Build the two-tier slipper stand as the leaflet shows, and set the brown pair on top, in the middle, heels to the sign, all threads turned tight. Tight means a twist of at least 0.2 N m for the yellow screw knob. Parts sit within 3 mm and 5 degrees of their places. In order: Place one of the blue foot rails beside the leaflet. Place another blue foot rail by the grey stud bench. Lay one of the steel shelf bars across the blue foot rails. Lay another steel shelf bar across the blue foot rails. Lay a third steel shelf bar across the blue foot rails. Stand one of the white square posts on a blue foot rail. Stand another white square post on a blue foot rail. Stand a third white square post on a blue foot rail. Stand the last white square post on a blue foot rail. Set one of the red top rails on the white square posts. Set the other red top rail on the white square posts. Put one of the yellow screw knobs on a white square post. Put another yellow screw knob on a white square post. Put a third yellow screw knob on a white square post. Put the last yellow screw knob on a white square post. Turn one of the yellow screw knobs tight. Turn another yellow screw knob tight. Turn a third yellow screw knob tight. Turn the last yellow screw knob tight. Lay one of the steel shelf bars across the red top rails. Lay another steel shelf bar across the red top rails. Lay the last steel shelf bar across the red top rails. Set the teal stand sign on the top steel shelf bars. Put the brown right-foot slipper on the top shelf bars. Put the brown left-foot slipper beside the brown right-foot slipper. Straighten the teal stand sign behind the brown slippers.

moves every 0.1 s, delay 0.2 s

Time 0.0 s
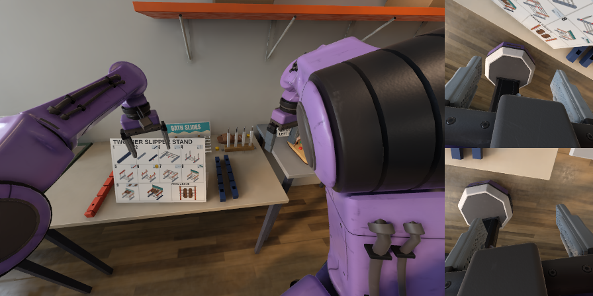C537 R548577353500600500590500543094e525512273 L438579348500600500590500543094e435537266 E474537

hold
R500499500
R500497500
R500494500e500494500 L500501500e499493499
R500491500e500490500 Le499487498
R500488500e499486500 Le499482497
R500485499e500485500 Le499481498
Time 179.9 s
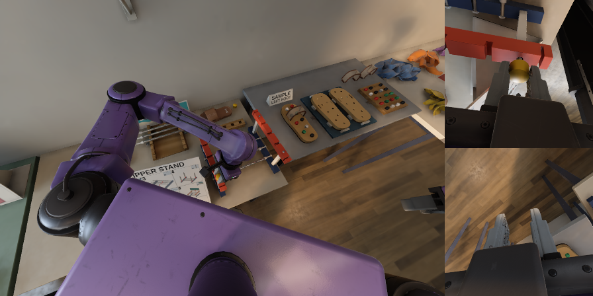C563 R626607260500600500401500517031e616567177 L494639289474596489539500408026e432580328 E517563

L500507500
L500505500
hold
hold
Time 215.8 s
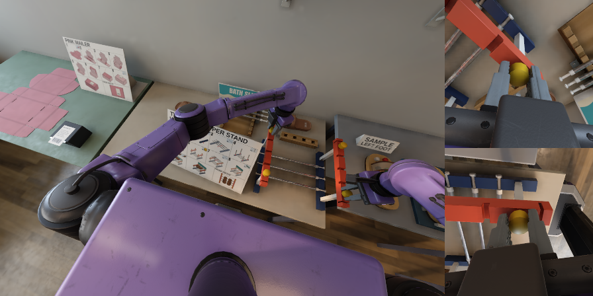C563 R613643274500600500498500400030e625571193 L555643345500600500464500593036e475590317 E517563

L500500500
R500500500501496500500 L500500500500496500500
R500500500500477500500 L500500500500477500500e500500500
R500500500500455500500 L500500500500455500500
R499500500500438500500 L500500500500439500500e499497501
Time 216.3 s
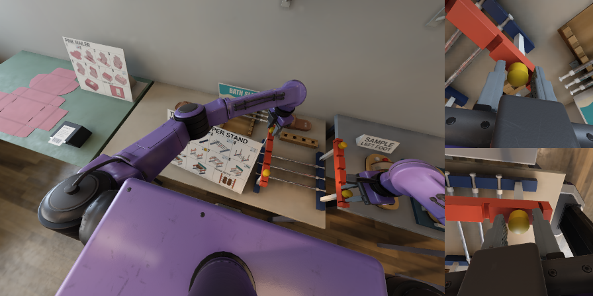C563 R613643274500600500501500400036e625571192 L555643345500600500461500592036e475590317 E517563

R499500500500432500500 L500500500500433500500
R499500500500430500500 L500499500500431500500e500494502
R500500500500430500500 L500499500500430500500
R500500500500430500500 L500500500500430500500e498496501
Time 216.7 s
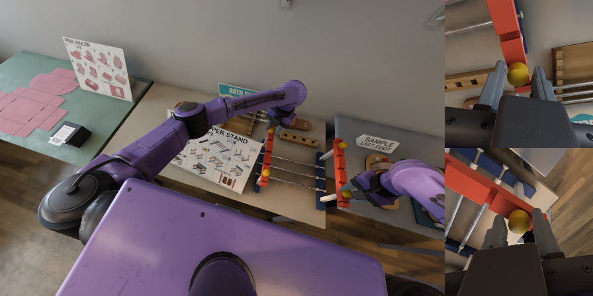C563 R613643274500600500565500424036e625571192 L555643344500600500411500546036e475588318 E517563

R500500500500430500500 L499500500500430500500
R500500500500430500500 L499500500500430500500e500495502
R500500500500430499500 L499500500500430500500
R500500500500431499500 L500500500500430500500e500494501
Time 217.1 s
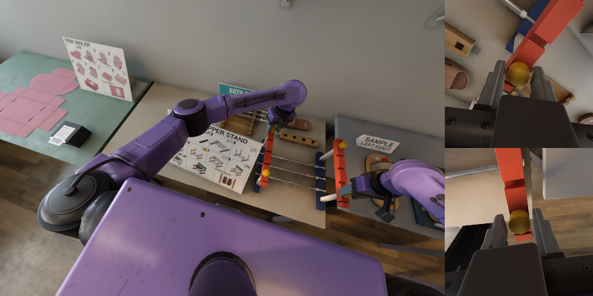C563 R613643274500600500600500497036e625572192 L555643345500600500406500465036e475586319 E517563

R500500500500431500500 L500499500500430500500
R500500500500430500500 L500499500500430500500e501494501
R500500500500430500500 L500500500500430500500
R500499500500430500500 L500500500500430500500e501493501
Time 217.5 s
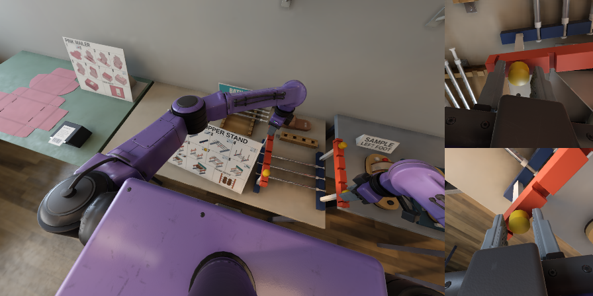C563 R613643274500600500562500578036e625573192 L555643345500600501472501404036e475583319 E517563

R499499500500430500500 L500500500500430500500
R500499500500430500500 L500500500499430500500e500494500
R500500500500430500500 L500499500500430500500
R500500500500430500500 L499500499500430500500e500493501
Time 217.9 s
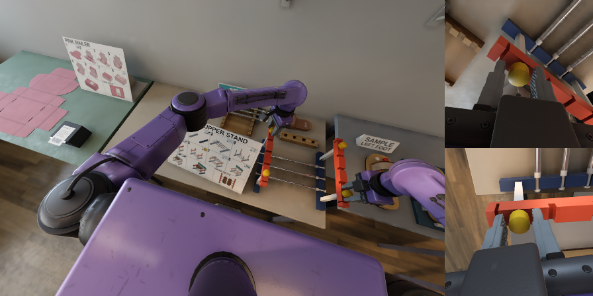C563 R613643274500600500495500600036e625573192 L555643345500600501543501410036e475580320 E517563

R500500500501430500500 L500499500500430500500
R500500500501430500500 L499500500500430499500e498492502
R499500500501430500500 L500500500500430499500
R499500500500430500500 L499500500500431500500e499491500
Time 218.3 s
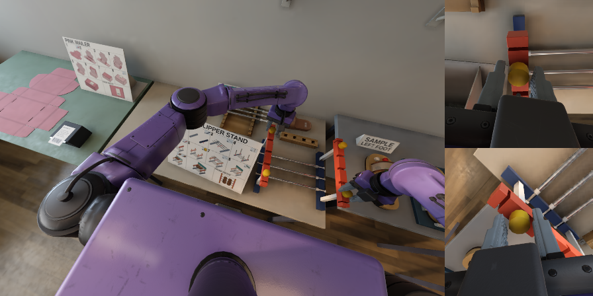C563 R614643274500600500423500563036e624574192 L555643344499600500596501471036e475577320 E517563

R500499500500434499500 L500499500500434500500
R500500500500453500500 L500499500500453500500
hold
R500500500500492500500
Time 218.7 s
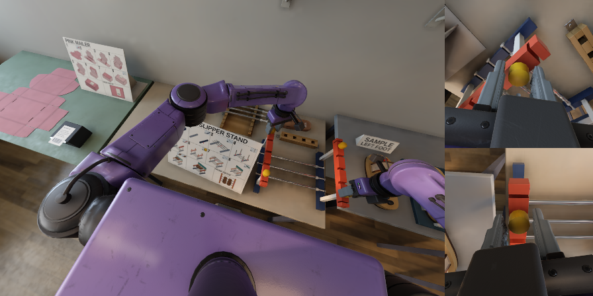C563 R613643274500600500401500488036e625574192 L555643345500600500587500549036e476574320 E517563

hold
hold
R500500500500500500481 L500500500500500500481
hold
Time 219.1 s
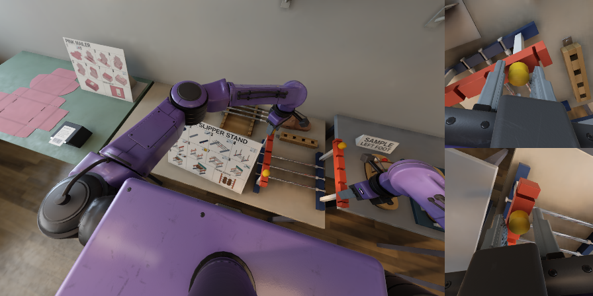C563 R613644274500600500403500475036e625574192 L555643344500600500580500559036e476574320 E517563

hold
hold
R500500500500504500500 L500500500500504500500
R499500500500523500500 L500500500500523500500e497507500
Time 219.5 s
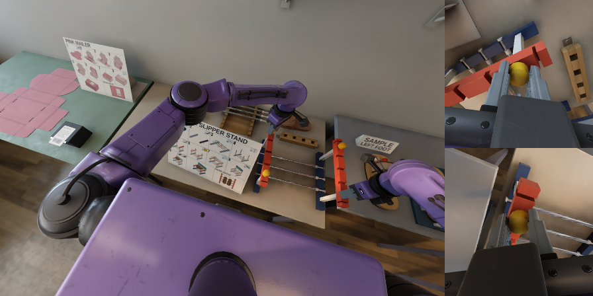C563 R614644274500600500403500475026e625574192 L555643345500600500580500560026e476574320 E517563

R499500500500545500500 L500500500500545500500
R500500500500561500500 L499500500500561500500e498512501
R500500500500568500500 L499500500500568500500
R500500500500570500500 L499500500500569500500e497512500
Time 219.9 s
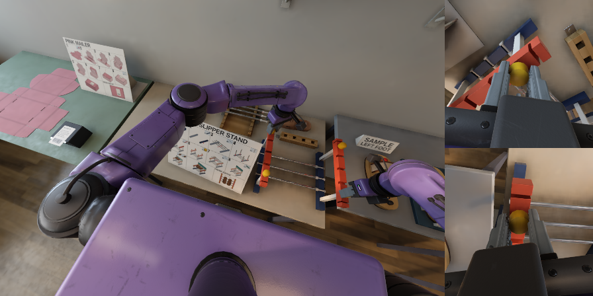C563 R613644274500600500401500517026e625574192 L555643344500600501598500522026e475576320 E517563

R500500500500570500500 L500500500500570500500
R500500500500570500500 L500500500500570500500e499511499
R500500500500570500500e501498500 L500500500500570500500
R499500500500570500500 L500500500500570500500
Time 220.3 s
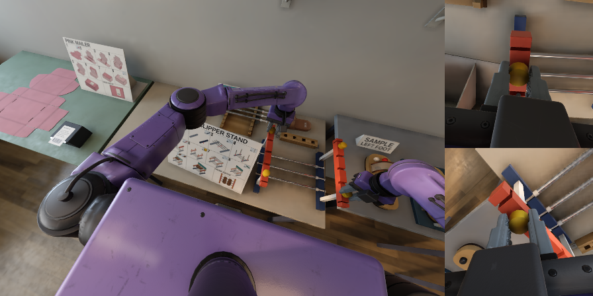C563 R613643274500600500446500584026e625574192 L555643344500600500582500443026e475580320 E517563

R499500500500570500500 L500500500500570500500e501507499
R499500500500570500500 L500500500500570501500e501507497
R500500500500570500500 L499500500500570500500
R500500500500570500500 L499500500500570500500e501510498
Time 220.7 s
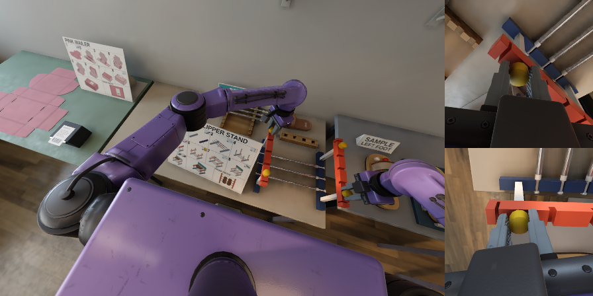C563 R613643274500600500525500597026e625572192 L555643345500600500513500401026e475582320 E517563

R500500500500570500500 L499500500500570500500
R500500500500570500500 L500500500500570500500e501509497
R500500500500570500500 L500500500500570500500
R500500500500570500500 L500500500501570500500e501507498
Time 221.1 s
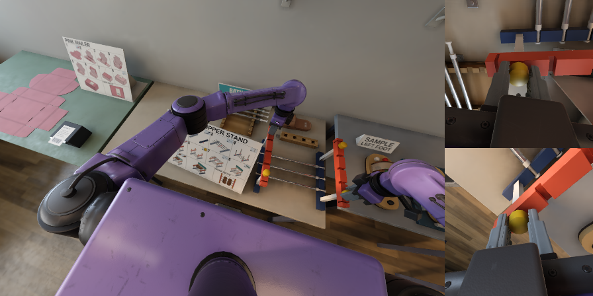C563 R613643274500600500588500547026e625572192 L555643345500600500436500423026e475585319 E517563

R500500500500570500500 L499500500501570500500
R500500500500570500500 L499500500500570500500e502507498
R499500500500570500500 L499500500500570500500
R499500500500570500500 L500500500500570500500e502508497
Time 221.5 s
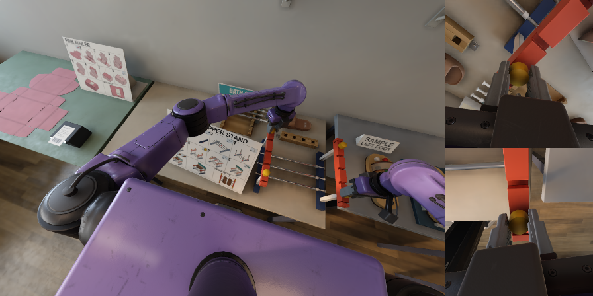C563 R613643274500600500594500466026e625572192 L555643345500600500400500496026e475587319 E517563

R500500500500570500500 L500500500501570500500
R500500500500570500500 L500500500501570500500e501507497
R500500500500566500500 L500500500500566500500
R500500500500547500500 L500500500500547500500
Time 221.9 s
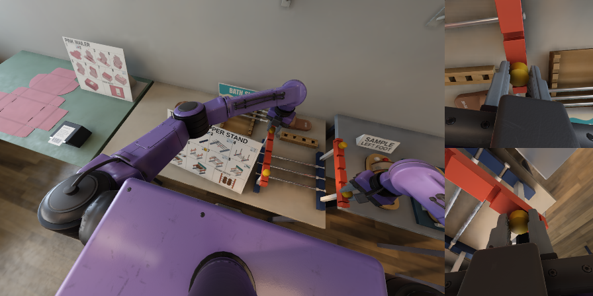C563 R613643274500600500539500408026e625572193 L555643345500600500429500571026e475589318 E517563

hold
hold
R500500500500502500500
hold
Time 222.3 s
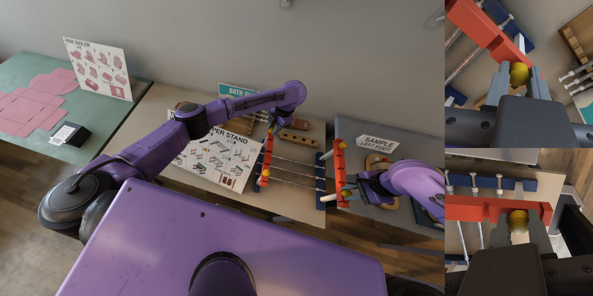C563 R613643274500600500499500400026e625571193 L555643345500600500463500593026e475590317 E517563

hold
R499500500500500500510 L500500500500500500510
hold
hold
hold
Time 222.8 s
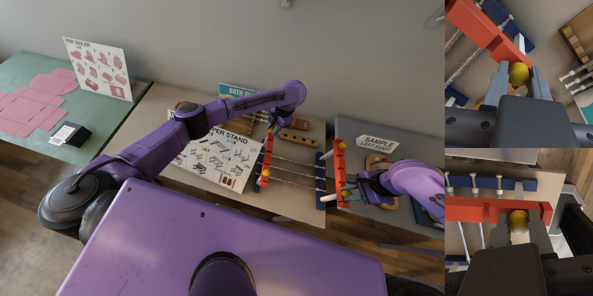C563 R613643274500600500498500400036e625571193 L555643345500600500464500593036e475590317 E517563

R500499500500488500500 L499500500500488500500e500502500
R500499500500466500500 L499500500500466500500
R500500500500445500500 L500500500500446500500e499498501
R500500500500434500500 L500500500500434500500
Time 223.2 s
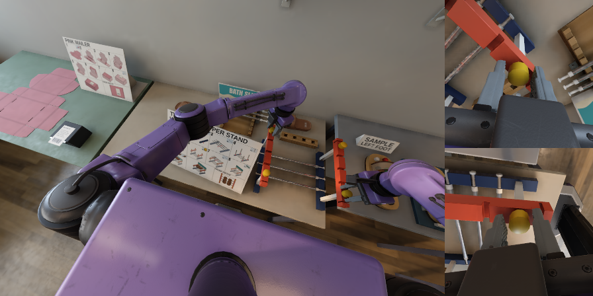C563 R613643274500600500512500401036e625572193 L555643344500600500451500587036e475590317 E517563

R500500500500431500500 L500500500500431500500e500496501
R500500500500431500500 L500499500500430500500
R500500500500430500500 L499500500500430500500e500496502
R500500500500430500500 L499500500500430500500
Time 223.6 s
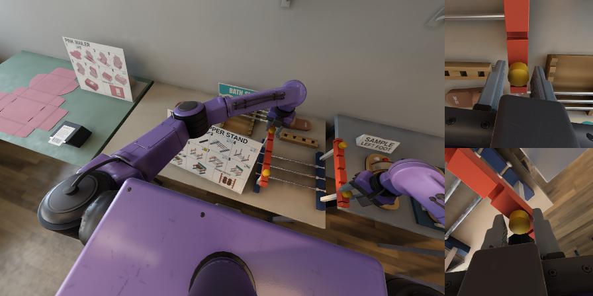C563 R613643274500600500579500439036e625572192 L555643344500600500404500526036e475588318 E517563

R500499500501430500500 L499500500500430500500e499496502
R500499500501430500500 L500499501500430500500
R499500499500430500500 L500500500500430500500e500495501
R499500499500430499500 L500500500500430500500
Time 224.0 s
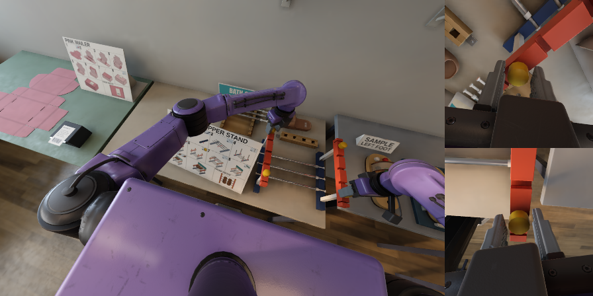C563 R613643274500600500596500527036e625573192 L555643345500600500422500438036e475586319 E517563

R500500500500430499500 L500500500500430500500e499494501
R500500500500430500500 L500499500500430500500
R500500500500430500500e500498501 L499500500499430500500e500492502
R500500500500430500500 L500499500500430500500
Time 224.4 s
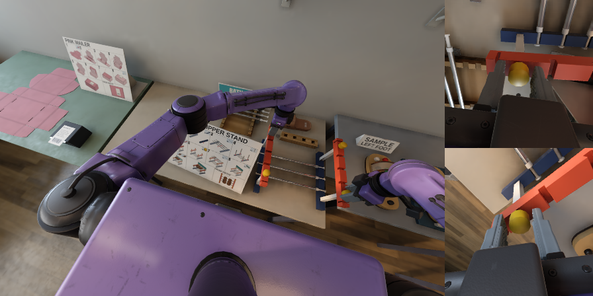C563 R613643274500600500554500584036e625573192 L555643344500600501483501402036e475583319 E517563

R500500500500430500500 L499500500500431500500e499494501
R500499500500431500500 L500500500500431500500
R500500500500431500500 L500500500500430500500e500493500
R500500500500430500500 L500500500500430500500
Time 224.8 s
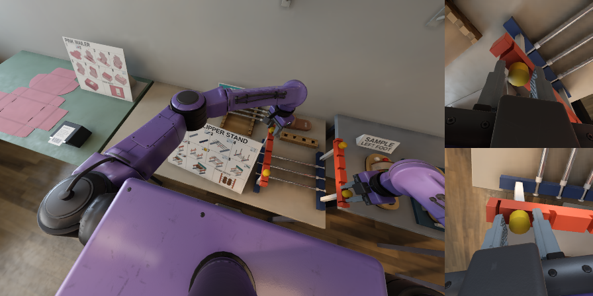C563 R613643274500600500474500597036e625572192 L555643345500600501560501420036e475581320 E517563

R500500500501430500500 L500499500500430500500e499492500
R500500500501430500500 L500500500500430499500
R499500500501430500500 L500500500500430499500e500492501
R499500500500430499500 L499500500500430500500
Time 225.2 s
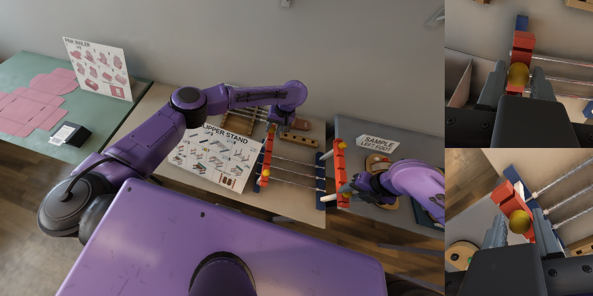C563 R613643274500600500411500546036e625573192 L555643345500600501600500491036e475578320 E517563

R500499500500442499500 L499500500500443500500
R500499500500465500500 L500499500500465500500
R500500500500485500500
hold
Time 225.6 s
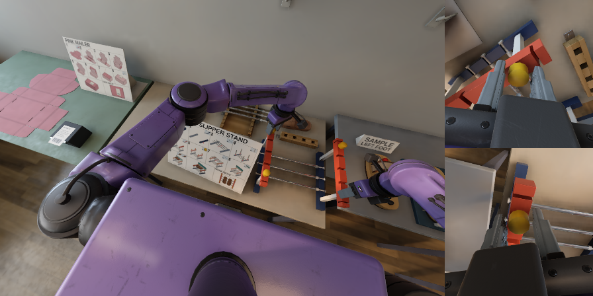C563 R613643274500600500402500479036e625573192 L555643345500600501582500557036e476574320 E517563

hold
hold
R500500500500500500481 L500500500500500500481
hold
hold
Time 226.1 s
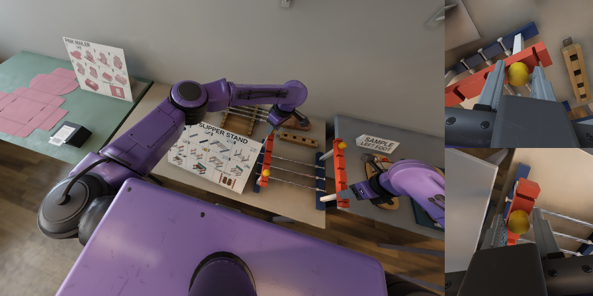C563 R613643274500600500403500476036e625573192 L555643345500600501581500559036e476574320 E517563

hold
R500500500500513500500 L500500500500512500500e497506500
R500500500500535500500 L500500500500534500500
R500500500500554500500 L499500500500554500500e497511501
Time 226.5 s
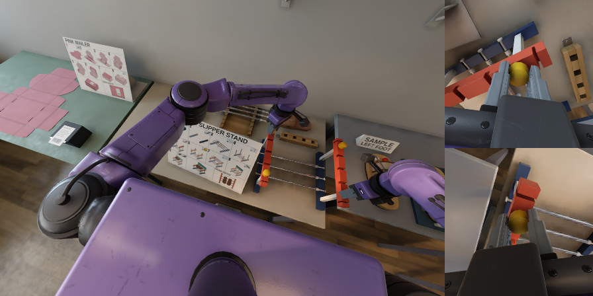C563 R613643274500600500403500476026e625574192 L555643345500600501581500559026e476574320 E517563

R500500500500565500500 L499500500499565500500
R500500500500569500500 L499500500499569500500e499510500
R499500500500570500500 L500500500500570500500
R499500500500570500500 L500500500500570500500e500510499
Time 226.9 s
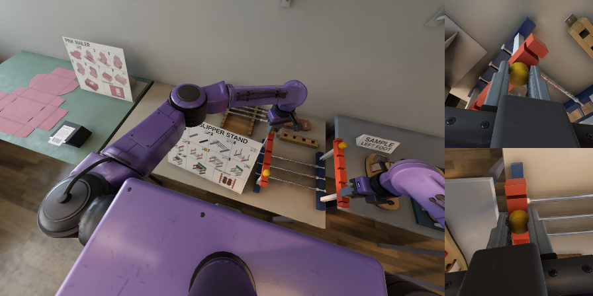C563 R613643274500600500407500537026e625573192 L555643345500600500600500502026e475577320 E517563

R499500500500570500500 L500500499500570500500
R500500500500570500500 L499500500500570500500e500511499
R500500500500570500500 L499500500500570500500
R500500500500570500500 L499500500500570500500e499512498
